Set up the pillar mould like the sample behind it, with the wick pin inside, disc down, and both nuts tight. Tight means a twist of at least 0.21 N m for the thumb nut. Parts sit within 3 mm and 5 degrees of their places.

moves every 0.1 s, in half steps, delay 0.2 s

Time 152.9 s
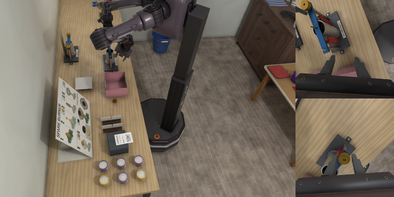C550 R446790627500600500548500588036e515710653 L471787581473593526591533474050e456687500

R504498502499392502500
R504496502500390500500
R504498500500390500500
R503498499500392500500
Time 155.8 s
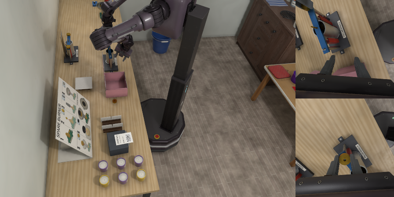C550 R446790627500600500594500466027e503682656 L471787581473593526591533474050e456687500

R504498500500606500500
R504498500500606500500
R504496502500606500500
R504496502498606499500
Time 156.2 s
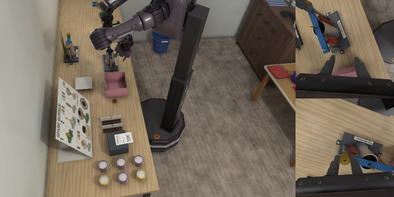C550 R446790627500600500547500412027e505687657 L471787581473593526591533474050e456687500

R504496502498606499500
R504496502500606500500
R504496502500606500500
R504496502500606500500
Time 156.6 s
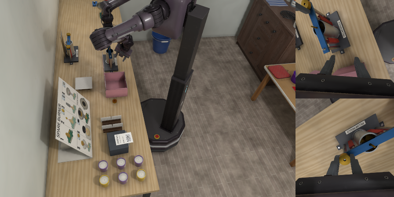C550 R446790627500600500478500402027e507693658 L471787581473593526591533474050e456687500

R504496502500606500500
R504496502500606500500
R504496502500604500500
R504496502500606500500
